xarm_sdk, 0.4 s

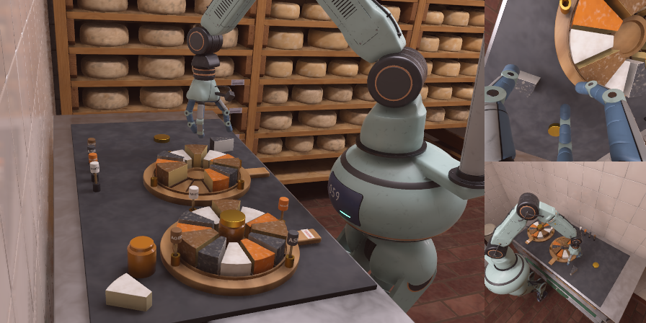R 335 -346 902, -1 5 -100, 100 9 0, 74, tips 0 -82 146, 23 13 147, -23 13 146. Base. Camera 698 886 1359, -34 -85 -39, -94 34 8
arm.set_servo_cartesian([335.1, -346.0, 902.3, -179.7, -2.8, 95.1])
arm.set_gripper_position(444)
arm.move_thumb(0.0, -81.9, 145.6)
arm.move_index(23.0, 13.3, 146.9)
arm.move_middle(-23.3, 13.4, 146.3)
base.move(0.0, 0.0, 0.0)

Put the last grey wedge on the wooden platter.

arm.set_servo_cartesian([287.7, -399.5, 881.5, -179.6, -0.4, 91.6])
arm.set_gripper_position(443)
arm.move_index(23.3, 12.6, 146.7)
arm.move_middle(-23.0, 13.1, 146.2)
base.move(-0.1, -0.1, 0.0)
